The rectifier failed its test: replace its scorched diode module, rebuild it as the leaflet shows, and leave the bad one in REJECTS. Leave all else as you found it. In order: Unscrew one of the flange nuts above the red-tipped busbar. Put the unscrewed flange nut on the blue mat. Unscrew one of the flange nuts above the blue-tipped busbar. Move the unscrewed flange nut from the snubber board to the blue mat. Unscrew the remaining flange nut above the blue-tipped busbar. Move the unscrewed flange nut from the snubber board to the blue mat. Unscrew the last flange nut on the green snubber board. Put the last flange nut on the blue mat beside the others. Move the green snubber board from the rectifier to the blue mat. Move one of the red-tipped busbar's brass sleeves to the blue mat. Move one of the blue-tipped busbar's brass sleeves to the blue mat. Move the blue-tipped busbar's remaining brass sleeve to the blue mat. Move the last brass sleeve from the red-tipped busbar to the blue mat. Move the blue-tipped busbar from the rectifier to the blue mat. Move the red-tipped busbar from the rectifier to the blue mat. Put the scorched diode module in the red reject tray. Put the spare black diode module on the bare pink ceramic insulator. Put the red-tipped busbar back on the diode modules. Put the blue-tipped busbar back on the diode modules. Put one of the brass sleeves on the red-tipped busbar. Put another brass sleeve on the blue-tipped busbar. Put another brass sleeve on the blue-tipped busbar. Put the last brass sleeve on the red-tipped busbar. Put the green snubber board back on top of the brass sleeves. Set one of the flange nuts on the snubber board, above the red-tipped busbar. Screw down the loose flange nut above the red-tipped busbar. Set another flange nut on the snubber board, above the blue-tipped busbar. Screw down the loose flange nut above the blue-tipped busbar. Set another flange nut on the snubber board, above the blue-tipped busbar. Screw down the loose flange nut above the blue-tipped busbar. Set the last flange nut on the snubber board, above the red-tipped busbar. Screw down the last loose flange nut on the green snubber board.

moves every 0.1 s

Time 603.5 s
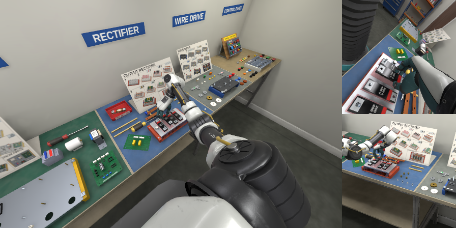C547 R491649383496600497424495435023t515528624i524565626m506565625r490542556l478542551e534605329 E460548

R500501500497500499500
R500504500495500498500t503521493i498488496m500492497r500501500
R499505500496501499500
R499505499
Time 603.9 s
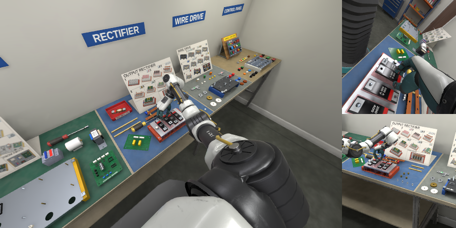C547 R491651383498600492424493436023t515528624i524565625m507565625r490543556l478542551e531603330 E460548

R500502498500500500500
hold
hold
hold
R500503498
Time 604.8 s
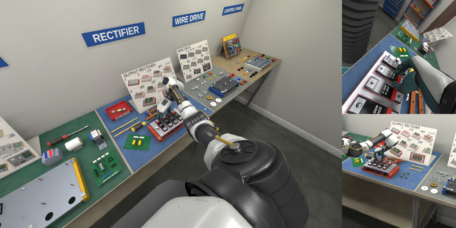C547 R491656383498600491424492435023t515527624i524565625m507565625r490543556l478541551e529603330 E460548

R500500498
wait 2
R500499498t501511497i499494498m500496499
Rt501500500i500499500m500499500
Rt500498500i500502500m500502500
hold
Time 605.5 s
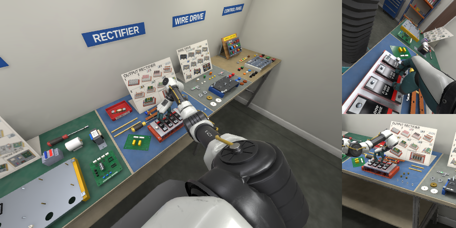C547 R491656383497600491424492435026t515525624i524566625m507565625r490543556l478541551e529603330 E460548

R500495498
R500487498
R499481502500505500500m500501500
R497478507500513500500i500501500r500499502l500499501
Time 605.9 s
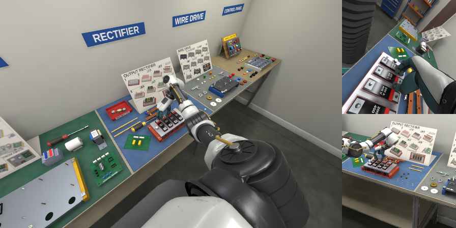C547 R490652384497600491421492439027t515525624i524567625m507567625r490543556l478541551e530603330 E460548

R495482514501523500500t500501500r500498503l500499504
R493491520502532500500r500498506l501498504
R492499522502537500500m500500501r500500504l501500504
R491501524502539500500r500500504l501500502
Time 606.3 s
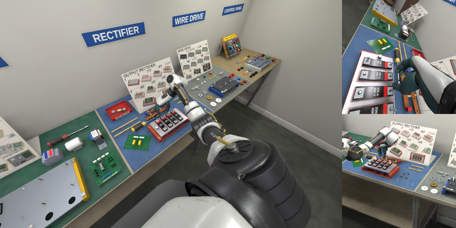C547 R487649393495600495402494480027t515526624i524568625m507567625r490541562l478540556e537605329 E460548

R490500524502539499500l500500502
R490500524502540499500r500500502
R490501524502540499500r500500502l500500502
R490501525502539499500
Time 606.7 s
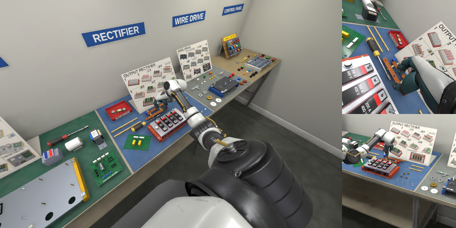C547 R483650404495600499407496536027t515526624i524568625m507567626r490541565l478540558e538610324 E460548

R490503524502538498500l500500502
R490508524502538498500r500499501
R492518518502530498500l501500501
R495530509501517499500l501499501
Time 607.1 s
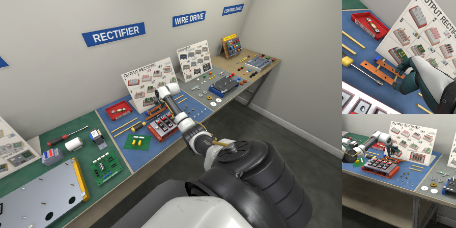C547 R480656413497600502433497574027t515526624i524568625m507567626r490540566l479540559e528613321 E460548

R498533502
R500525499
R500512499
R500504498
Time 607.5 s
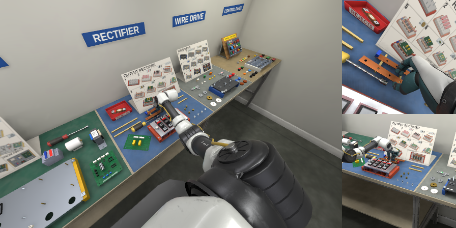C547 R480665413497600502435497576027t515526624i524568625m507567626r490540566l479539560e525613320 E460548

hold
hold
hold
R500502499
R500506499
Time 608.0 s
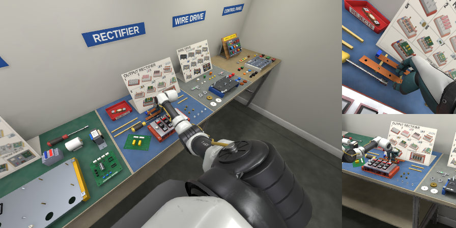C547 R480666413498600503435496576027t515526624i524568625m507567626r490540566l479539560e524613320 E460548

R500507499
R500505498501501500500
R500503498
hold
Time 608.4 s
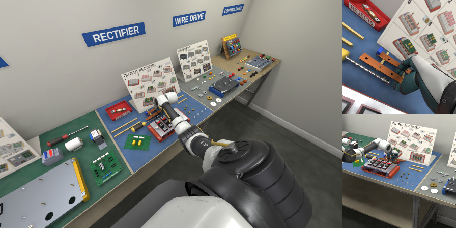C547 R480669413498600503435496576027t515526624i524568625m507567626r490540566l479539560e524614319 E460548

hold
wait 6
Rt500505500i500495500m500494500
hold
Rt500505500i500495500m500494500
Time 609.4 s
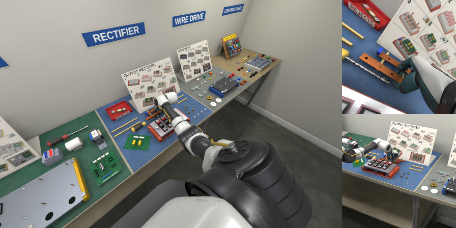C547 R480669413498600503435496576020t515529624i524564626m507564626r490540566l479539560e524613319 E460548

Rt499500500i500495500m500500499
Rt500506498i499497499m499496498l500500499
Rt501513496i499495498m499493497r500500497l500500497
Rt502519494i499493497m499491496l501500497
Rt501517495r500500497
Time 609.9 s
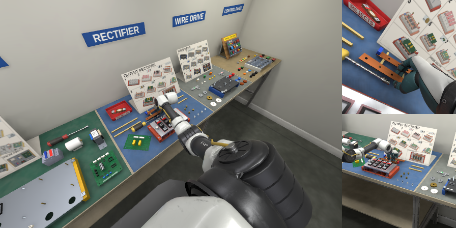C547 R480669413498600503435496576017t515530624i524562625m506562625r490540564l479539557e524613319 E460548

R500495499i499492498m500491497r500500497l501501497
R500491499
R503483497r500500497l500500498
R507474492r500501497l500500498
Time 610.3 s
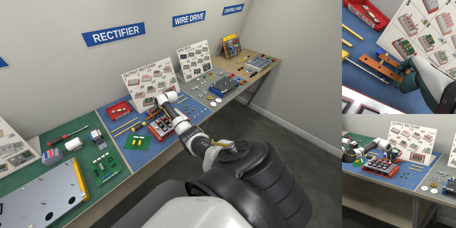C547 R480667413498600503435496576017t515530624i524562625m507562626r490540561l479540555e525614319 E460548

R516465486
R527459479
R534455473r500501498l500501498
R536454471
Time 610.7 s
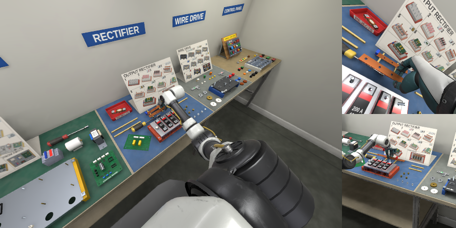C547 R490651406498600504435495576017t515530624i524562625m507562626r490541558l479540553e542617315 E460548

R531464473499499500500
R521488481t502517495r499501499l500501499
R510507490
R503510496
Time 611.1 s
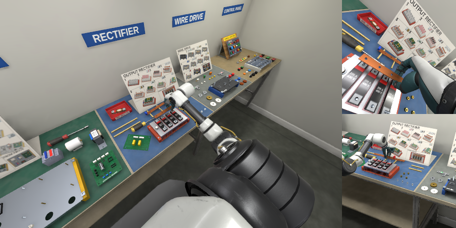C547 R499645398498600503435496576017t515530624i524562625m507562626r490542556l478541551e558615313 E460548

R500505499
hold
hold
hold
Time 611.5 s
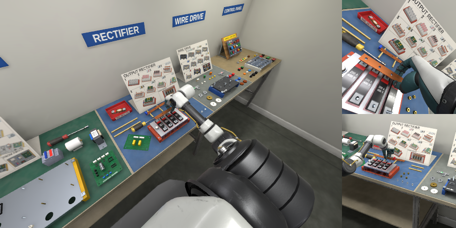C547 R500647398498600503435496576017t516530624i524562625m507562626r490542556l478541551e559615312 E460548

R499498499
R498498500500499500500
hold
hold
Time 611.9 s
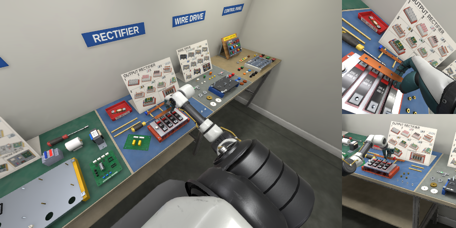C547 R499647398497600503434496575017t516530624i524562625m507562626r490542556l478541551e558615313 E460548

hold
R500502498
R500506498
R500507498
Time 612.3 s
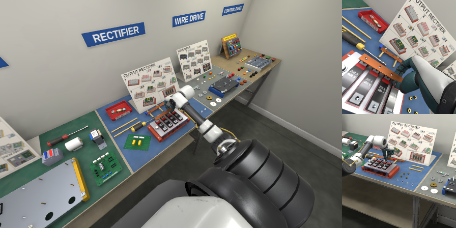C547 R500649398498600503434496575017t516530624i524562625m507562626r490542556l478541551e558615312 E460548

R500506499
hold
hold
hold
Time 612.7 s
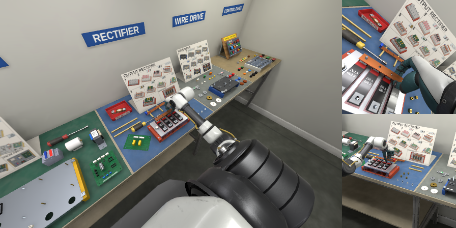C547 R500651398498600503434496575017t516530624i524562626m507562626r490542556l478541551e558616311 E460548

R499503499
R499507499500500501500
R499510499
R500508499500500501500
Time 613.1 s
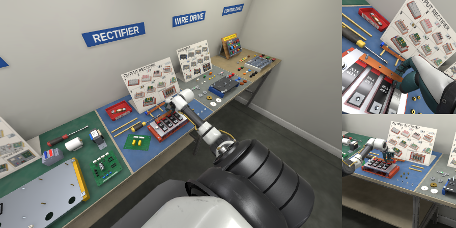C547 R500654398497600503434496575017t516530624i524562626m507562626r490542556l478541551e557617311 E460548

R499505499
R499500499
hold
hold
Rt500513497i499494498m499494498
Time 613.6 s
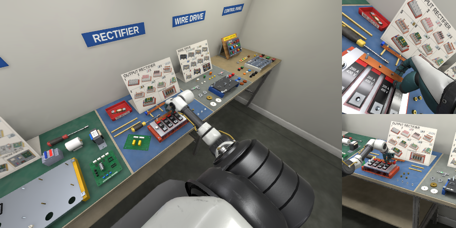C547 R499655398496600503434496575017t516530624i524562626m507562626r490542556l478541551e557617310 E460548

Rt500504499i500498499m500498499
Rt500499500i500501500m500501500
Rt500497500i500503500m500503500
Rt500496500i500504500m500504500
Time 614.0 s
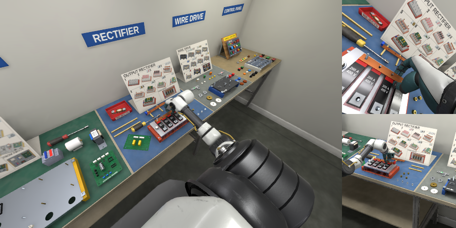C547 R499655398496600503434496575021t515528625i524564626m507564626r490542556l478541551e557617310 E460548

R500499499
R500499499
hold
R500496499i500501500m500501500
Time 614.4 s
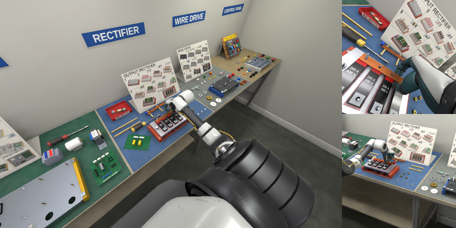C547 R499655399496600503434496575027t515525624i524567625m507567626r490542556l478541551e557617310 E460548

R499486499t500501500r500499504l500499501
R497476500l501498505
R487476507m500500499r501497504l501499504
R474487515r500499505l500499503
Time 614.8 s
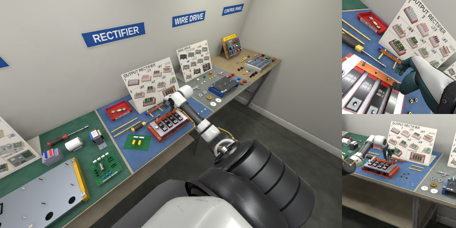C547 R496648401496600503434495575027t515526624i524568625m507567625r490540561l479540555e555616313 E460548

R460502523r500500505l500500502
R452513528500500499500
R451518528r500500502l501500502
R454518526501499499500
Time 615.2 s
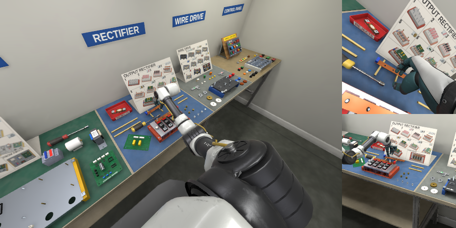C547 R478654412497600502434497575027t515526624i524568625m507567625r490540565l479539557e529614319 E460548

R463520521r500500501l500500502
R472523515502500499500l500500502
R485523507
R494518502
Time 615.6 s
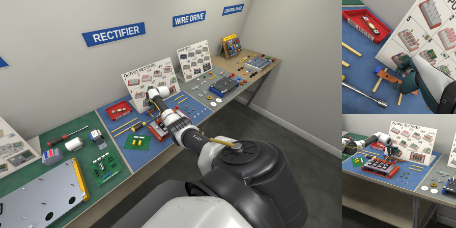C547 R467663417498600502433497574027t515526624i524568625m507567625r490540566l478539559e512605324 E460548

R501510499
hold
R501499498
hold
hold
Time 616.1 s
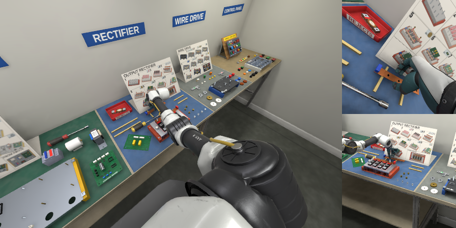C547 R467665418498600503434496575027t515526624i524568625m507567625r490540566l478539559e511605325 E460548

R500501498500498500500
R500504498500495500500
R501506498500495500500
R501507498
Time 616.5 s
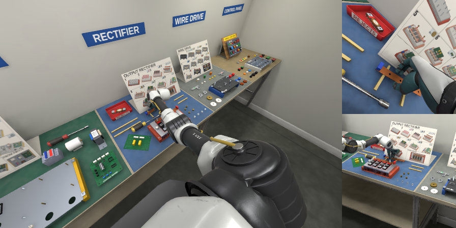C547 R467668417498600503430496571027t515526624i524568625m507567625r490540566l478539559e511603326 E460548

R500504498
hold
R500498498
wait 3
Rt500505500i500495500m500496500
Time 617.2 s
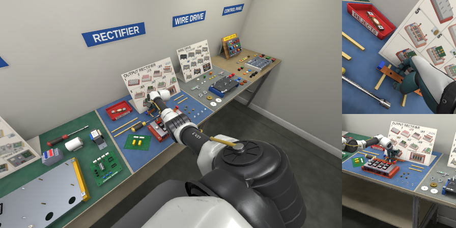C547 R467669417497600503430496571027t515526624i524568625m507567625r490540566l478539559e510602326 E460548

hold
Rt500505500i500494500m500496500
Rt500501500i499499500m499500500
Rt500507498i499496499m499497499r500500499l501500499
R500498498t501514496i499493498m500494498r500500497l501500497
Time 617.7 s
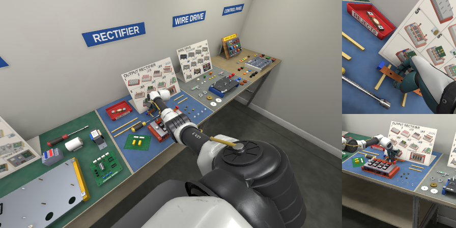C547 R467669417497600503430496571019t515530624i524564626m506564625r490540566l479539559e510602326 E460548

R500497498t502517494i499491497m500492497
R500493498r500500497l501500497
R500487498t501517495i498490497m499492497r500500497
R501477498l500500498
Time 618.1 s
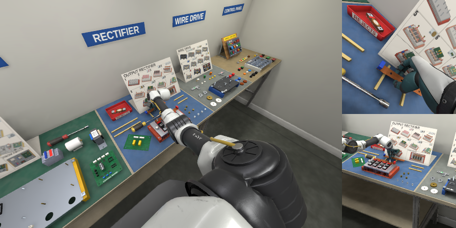C547 R468667417498600503430496571017t515531624i524563625m506564625r490540562l479539555e511603326 E460548

R502468495r500500497l500500498
R506462488
R509461482500501500500r500501497l500501498
R516466473
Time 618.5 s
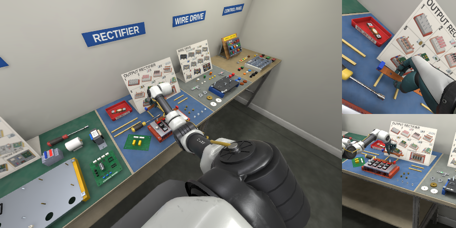C547 R470652412497600503430496572017t514531624i523563626m506563625r490541559l479540553e518610322 E460548

R521473464499501500500
R526481456499502500500r500501498l500501499
R528486452
R530490449499502500500
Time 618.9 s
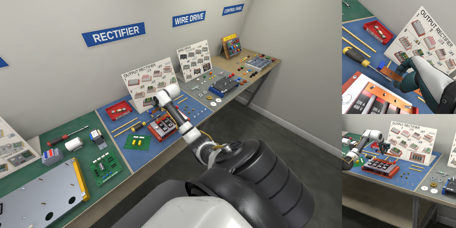C547 R482645395498600504432496573017t514531624i523563626m506563625r490542557l478541552e536620312 E460548

R531490447499502500500m500492497r499501499l500501499
R530490448499502500500
R529491450499502500500
R524496458
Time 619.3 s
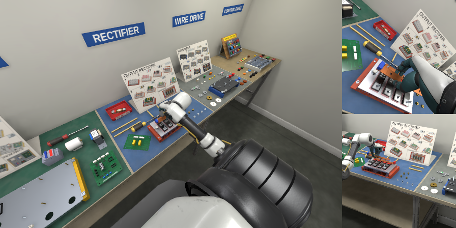C547 R494642374498600504434496575017t514531624i523563626m506563625r489542556l478542551e560622301 E460548

R515507472
R507513486
R501511495
R499506499
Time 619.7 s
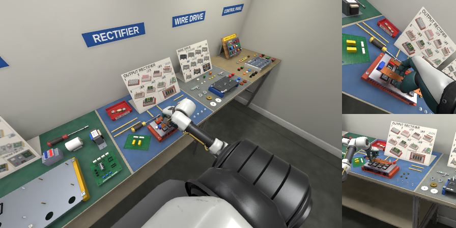C547 R497646369497600503434496575017t514531624i523563625m506563625r489542556l478542551e570620296 E460548

hold
hold
hold
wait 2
R498499500
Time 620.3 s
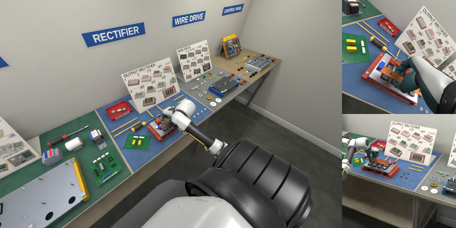C547 R497647369498600503434496575017t514531624i523563625m506563625r489542556l478542551e570620295 E460548

hold
hold
hold
R499498500500501500500
R498498500500502500500
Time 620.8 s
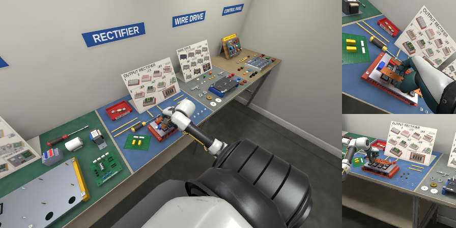C547 R497647369497600503435496576017t514531624i523563625m506563625r489542556l478542551e569620295 E460548

R498498499500502500500
hold
hold
R499501500
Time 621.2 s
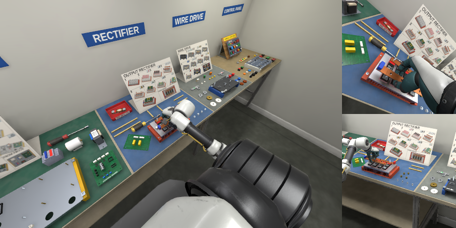C547 R497647369497600503436496577017t514531624i523563625m506563625r489542556l478542551e568621295 E460548

R500505500
R499507500500500501500
R499506499
R499503499
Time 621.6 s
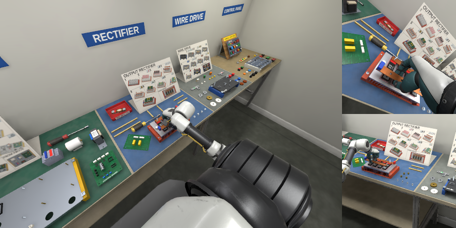C547 R497650369497600502436496577017t514531624i523563625m506563625r489542556l478542551e568622293 E460548

hold
hold
hold
R499502499500500499500
R499506499
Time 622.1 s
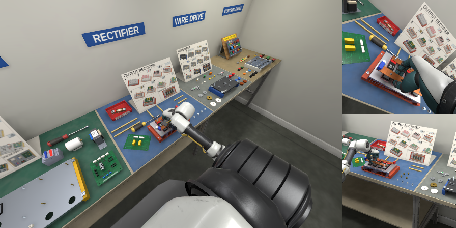C547 R497651369497600502436496577017t514531624i523563625m506563625r489542556l478542551e567622293 E460548

R499508499500500498500
R499507499
hold
R499500499
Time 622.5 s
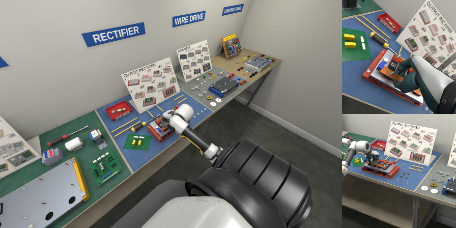C547 R497654369499600502436497577017t514531624i523563625m506563625r489542556l478542551e565624291 E460548

hold
hold
Rt501509498i500495499m500496499
Rt500499500i500499500m500499500
Rt500498500i500502500m500502500
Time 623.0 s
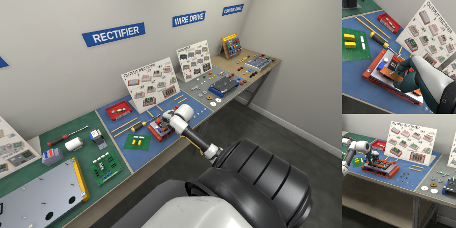C547 R497654369499600503436497577018t514530625i524563626m506563625r489542556l478542551e565624291 E460548

Rt500497500i500505500m500505500
Rt500494500i500507500m500508500r500499502l500499501
Rt501495500i500507500m500508501r501497503l501498505
Ri500506500m500506501r500499506l500499503
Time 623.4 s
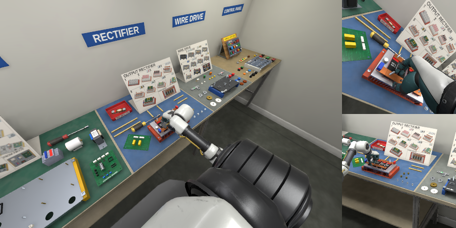C547 R497654369499600502436497577031t514524625i523569626m506570625r490541558l478541553e565624291 E460548

Rm500504501r500499504l501499505
R499495500i500501500l500500503
R499487500i500498500r500500502
R499481500m500498500r500500502l500500502
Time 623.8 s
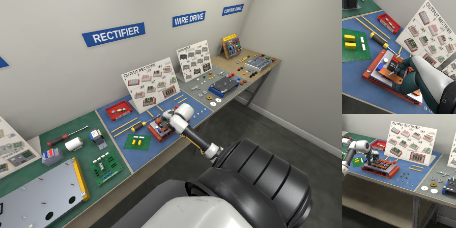C547 R497652369499600502436497577034t515523625i523572626m506574626r490540562l478540557e566623292 E460548

R499481500m500497500r500500502
R499486499m500497500r500500502
Rr500500502l501499501
Rr500500502
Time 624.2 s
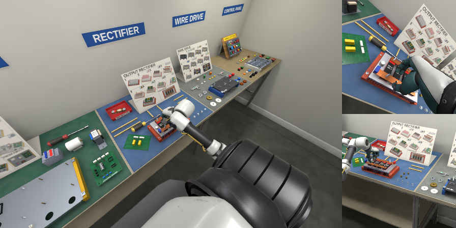C547 R497647369499600502436497577032t515523625i523570626m506570626r490540565l478540559e567621295 E460548

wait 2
Ri500501500m500499499
Rt500492501i499510502m499491494
R499498500t499479501i496523501m499478478
Rt500471499i495526499m500478463
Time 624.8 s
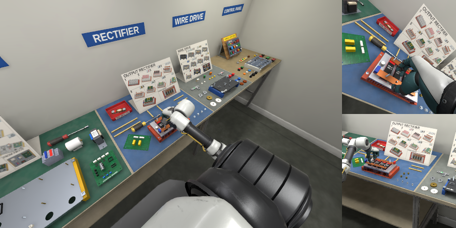C547 R497647369499600502436497577041t515515626i522582627m506558617r490540566l479539559e567621295 E460548

Rt500473497i494524496m500485460
Ri495514497m501497475
Rm501499489
Rm500499495
